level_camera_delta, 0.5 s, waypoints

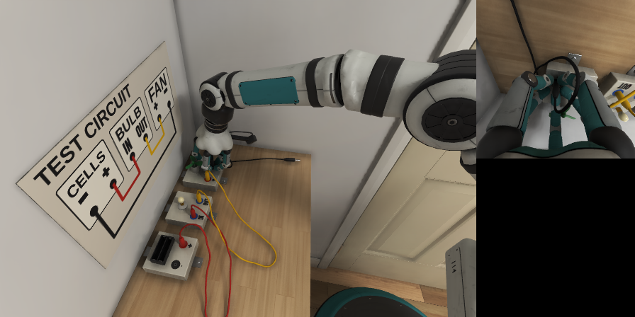R -84 546 508, -16 99 5, -82 -10 -57, 20, tips 0 -19 147, 18 -6 147, 9 14 146, -11 15 146, -17 -6 147. Camera 1452, -1 72 69, 100 1 0

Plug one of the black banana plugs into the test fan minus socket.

R502475498498508503513t500498500i502500500m509509502r498502500l498500500
